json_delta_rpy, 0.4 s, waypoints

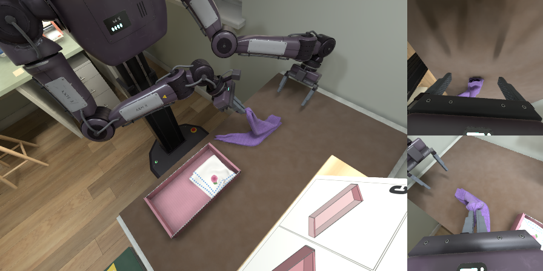R 411 157 182, 48 36 -80, 60 -80 0, 6. L 474 414 82, -2 -50 -86, 100 -3 0, 109. Base. Camera 696 -196 736, -46 28 -84, 68 72 -14

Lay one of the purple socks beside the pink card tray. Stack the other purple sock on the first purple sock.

{"right": {"position": {"x": -30.5, "y": -59.2, "z": -75.9}, "rotation": {"roll": -9.5, "pitch": 12.7, "yaw": 0.4}, "grip": 0.06}, "left": {"position": {"x": 0.1, "y": 0.1, "z": 0.1}}, "base": {"forward": 0.0, "left": 0.1, "turn_left": 0.0}}
